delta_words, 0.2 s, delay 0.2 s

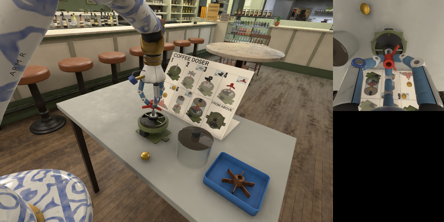R -38 309 552, 1 100 0, -34 0 94, 24, tips 0 -19 146, 17 10 146, -17 10 146. Base. Camera 1280, 2 53 85, 100 -4 0

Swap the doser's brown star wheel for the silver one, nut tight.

R down 11 away 1 tipaway 0 close 15t500507497i491494496m508496497 B500500500
